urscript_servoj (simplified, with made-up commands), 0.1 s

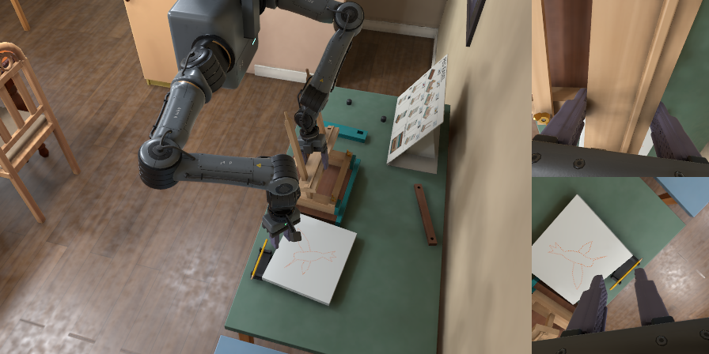R joints 113 91 -124 114 -81 -5 -28, 331 -500 329, 0 0 -100, -64 -77 0, 34. L joints 83 -1 -129 103 -46 -30 94, 342 -44 169, 24 -16 -96, 96 -7 26, 70. Torso joints 591. Base. Camera 520 -1227 1464, -20 63 -75, 96 27 -2
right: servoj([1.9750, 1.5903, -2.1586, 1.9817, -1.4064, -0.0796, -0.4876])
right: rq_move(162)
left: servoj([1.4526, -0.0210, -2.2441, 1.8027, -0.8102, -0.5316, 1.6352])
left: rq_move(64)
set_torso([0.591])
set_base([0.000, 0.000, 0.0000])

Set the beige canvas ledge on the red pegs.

right: servoj([1.9726, 1.5890, -2.1609, 1.9804, -1.4017, -0.0805, -0.4880])
left: servoj([1.4117, -0.0061, -2.2242, 1.7732, -0.8204, -0.5473, 1.6002])
left: rq_move(91)
set_torso([0.592])
set_base([0.000, 0.000, -0.0002])
